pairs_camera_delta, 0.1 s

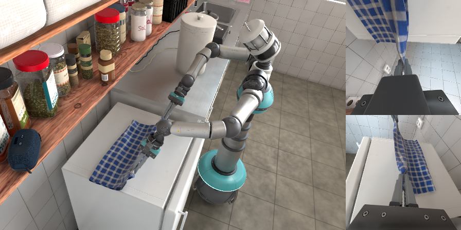R -43 13 1382, -53 84 -12, -84 -50 21, 4. L -164 233 1113, -57 79 21, 81 59 -1, 4. Camera 1926, 12 -73 -67

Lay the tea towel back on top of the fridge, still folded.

R: position x=+28 y=+40 z=+17 rotation rx=+3.2 ry=-0.7 rz=-4.7 grip=-2 | L: position x=+27 y=+39 z=+18 rotation rx=+1.3 ry=+4.6 rz=-6.3 grip=+2
